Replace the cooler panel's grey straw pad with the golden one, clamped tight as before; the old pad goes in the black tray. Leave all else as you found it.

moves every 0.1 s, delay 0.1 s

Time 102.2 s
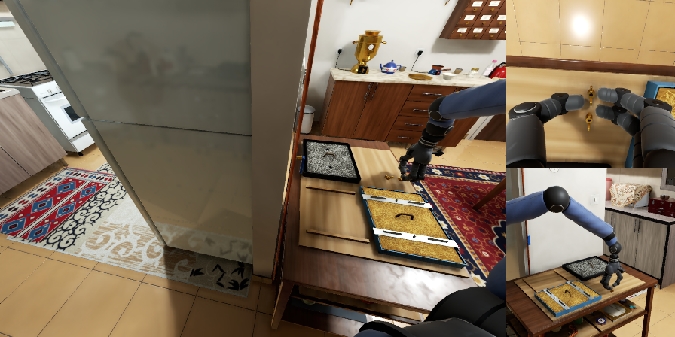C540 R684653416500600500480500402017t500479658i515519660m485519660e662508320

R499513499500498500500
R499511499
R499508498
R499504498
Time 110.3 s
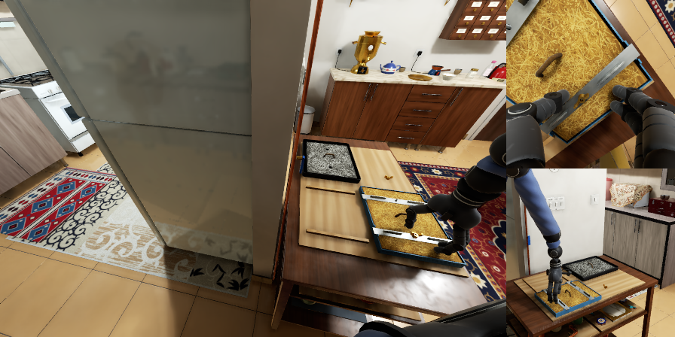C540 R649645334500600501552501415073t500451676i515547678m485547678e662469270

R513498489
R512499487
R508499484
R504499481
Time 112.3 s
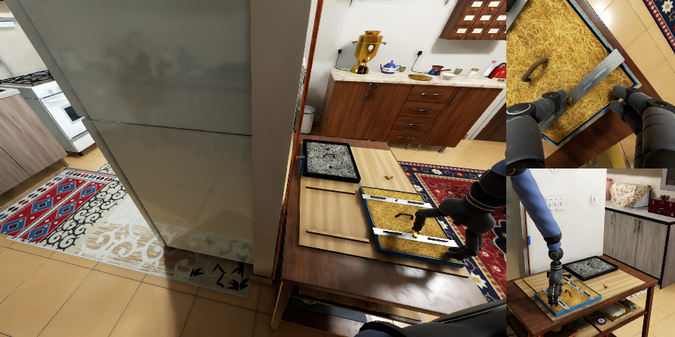C540 R654645329500600500552500415078t500447677i515547678m485547678e662468267

R500499480t500504499
R494498481t500505500
R488498485t500506500
R482498490
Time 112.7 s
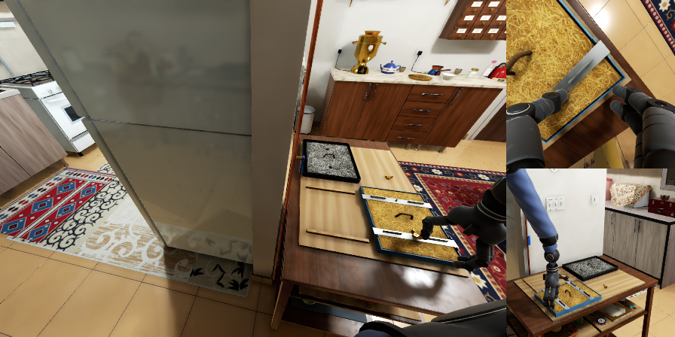C540 R654645322500600500552500414075t500450676i515547678m485547678e661466263

R480499497t500503500e500502507
R480499504e501504511
R485499511t500498500
R490499515
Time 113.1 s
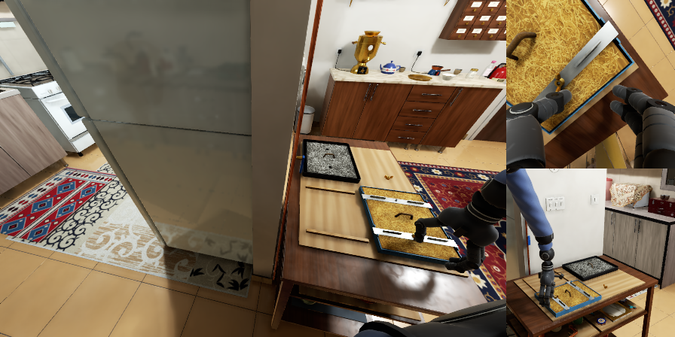C540 R646645322500600500552500414069t500456676i515547678m485547678e660465264

R497499517t500495501
R504499518t500494501
R511499515
R514499510t500495500
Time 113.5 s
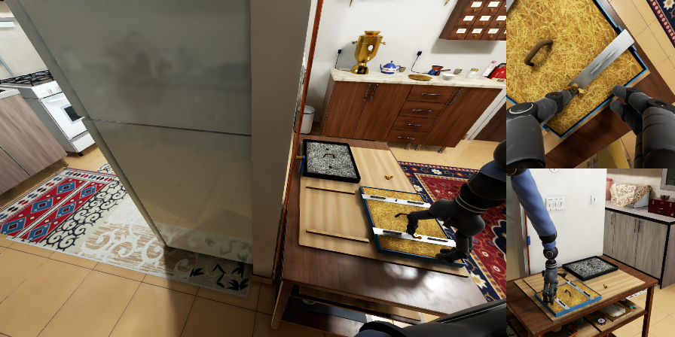C540 R646645329500600500552500415073t500452677i515547678m485547678e662468269

R510498505
R504498500
Rt500501500
Rt500502500
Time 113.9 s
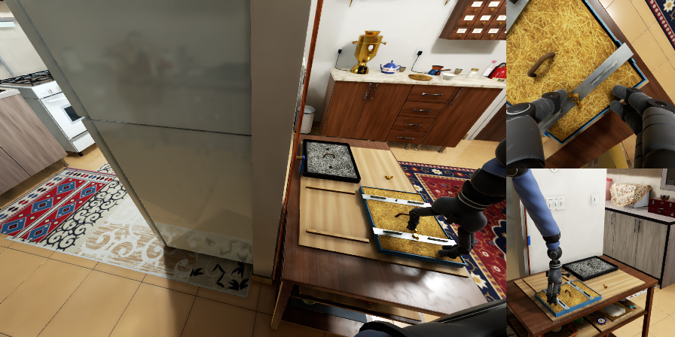C540 R650645331500600500552500415077t500447677i515547678m485547678e662468269

R501499499t500503500
R507499497t500504500
R514498493
R514498488t500505500
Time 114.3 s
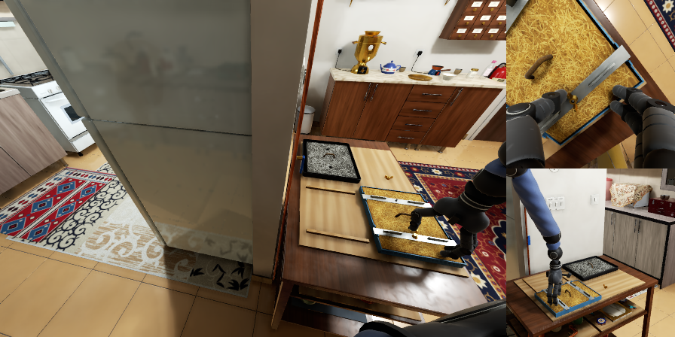C540 R652645331500600500552500415077t500448677i515547678m485547678e662468268

R510499483t500505499
R503499481t500505499
R495499481t500505499
R488498483t500504500
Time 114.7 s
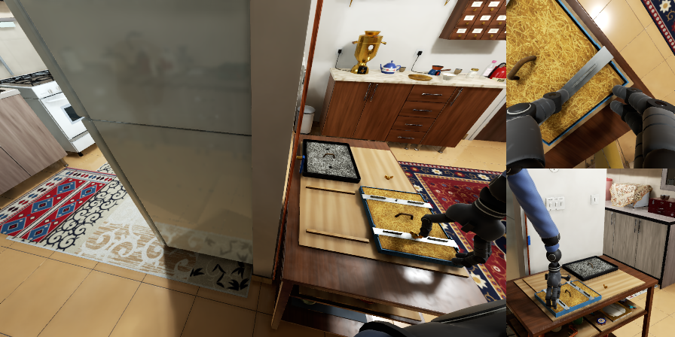C540 R655645324500600500552500414074t500451676i515547678m485547678e661467264

R484498488e499498501
R481499495e500501506
R480499502
R484499509t500498500
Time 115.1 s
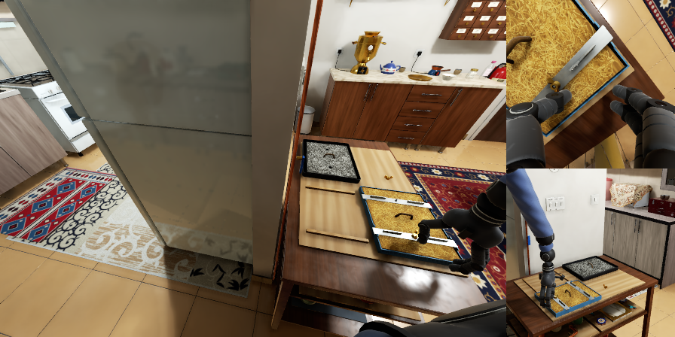C540 R648645321500600500552500414069t500455676i515547678m485547678e660465263

R489499514t500496500
R495499517
R501499518t500494501
R509499516t500494501
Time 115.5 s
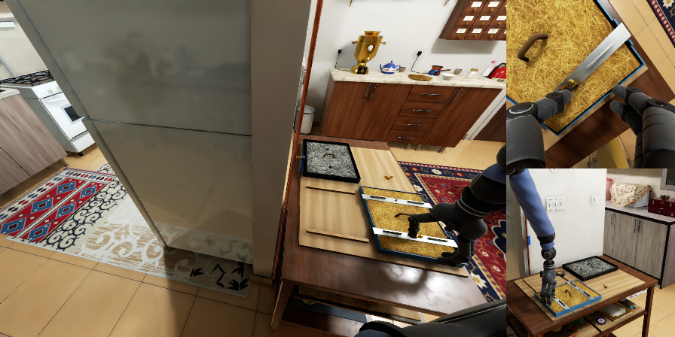C540 R645645327500600500552500414070t500455676i515547678m485547678e661467267

R515499512t500494501
R518498505t500496500
R519498497
R516498490
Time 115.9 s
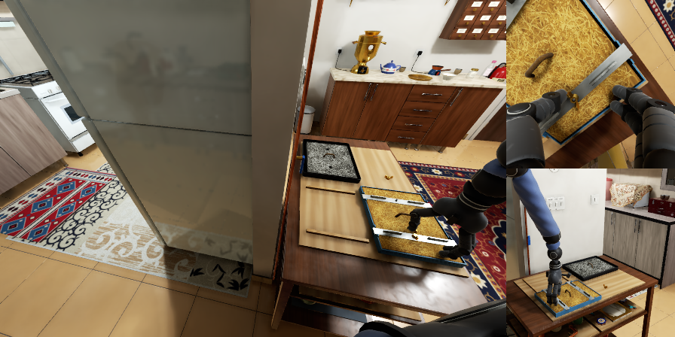C540 R651645331500600500552500415078t500447677i515547678m485547678e662469269

R511499484t500503500
R504499481t500504500
R498499480t500505500
R491498482t500506500e498497497
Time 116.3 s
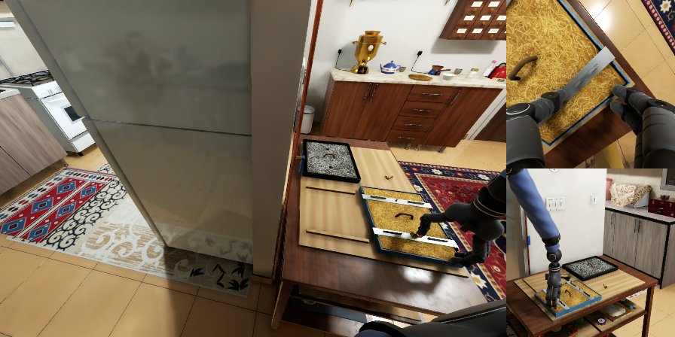C540 R655646325500600500552500414079t500446677i515547678m485547678e662467264

R485498486t500506500e498498500
R481499493t500505499e501501503
R480499500e503504507
R482499507
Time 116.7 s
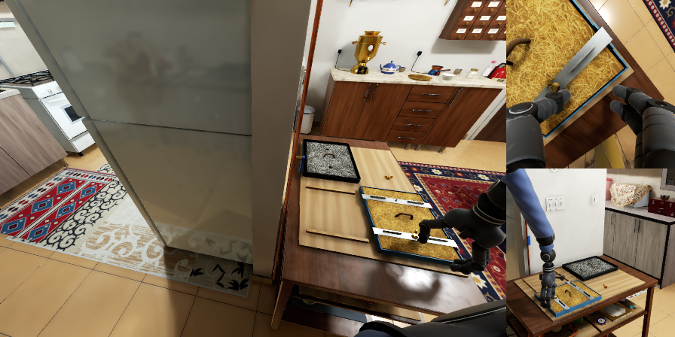C540 R649646321500600500552500414070t500454676i515547678m485547678e661465263

R486499513t500498500
R493499517t500496501
R500499518t500495501
R507499516t500494501
